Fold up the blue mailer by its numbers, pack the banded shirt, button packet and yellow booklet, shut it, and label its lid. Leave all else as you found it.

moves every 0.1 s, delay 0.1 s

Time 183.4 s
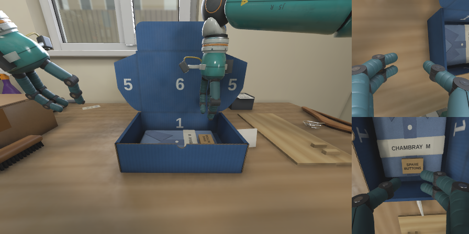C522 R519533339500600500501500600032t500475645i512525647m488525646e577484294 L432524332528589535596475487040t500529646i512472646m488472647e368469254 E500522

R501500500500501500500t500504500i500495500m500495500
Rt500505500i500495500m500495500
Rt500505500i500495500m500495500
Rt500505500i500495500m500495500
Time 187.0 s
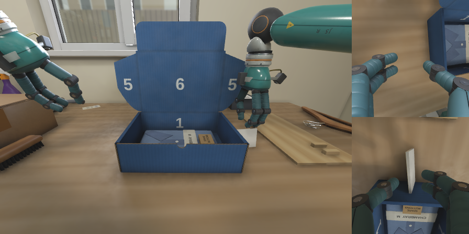C522 R552544343500600499513499401036t500473646i512526647m488526647e596493284 L432524332528589535596475487040t500529646i512472646m488472647e368469255 E500522

R500527499
R500522499
R501514500
R500506501
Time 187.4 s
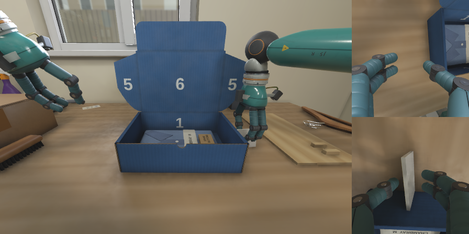C522 R552553343500600500513500401036t500473646i512526647m488526647e595497283 L432524332528589535596475487040t500529646i512472646m488472647e368469254 E500522

hold
hold
Rt500504500i500495500m500495500
Rt500505500i500494500
Rt500505500i500494500m500495500
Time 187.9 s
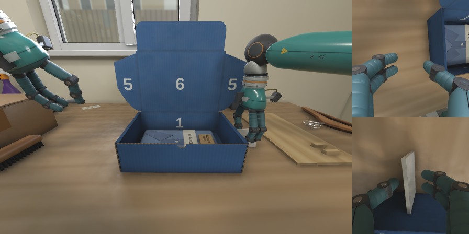C522 R552554343500600500513500401032t500475646i512524647m488524647e595497283 L432524332528589535596475487040t500529646i512472646m488472647e368469254 E500522

Rt500505500i500494500m500495500
Rt500505500i500494500m500495500
Rt500505500i500494500m500495500
Rt500505500i500494500m500494500
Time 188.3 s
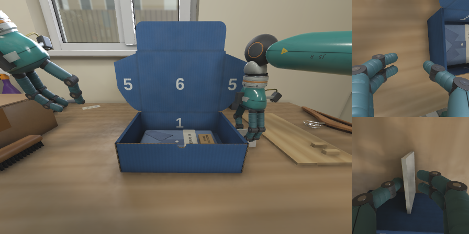C522 R552554343500600500513500401019t500481645i512516647m488518647e595497283 L432524332528589535596475487040t500529646i512472646m488472647e368469254 E500522

Rt500505500i500494500m500495500
Rt500505500i500494500m500494500
Rt500505500i500494500m500494500
Rt500505500i500494500m500494500
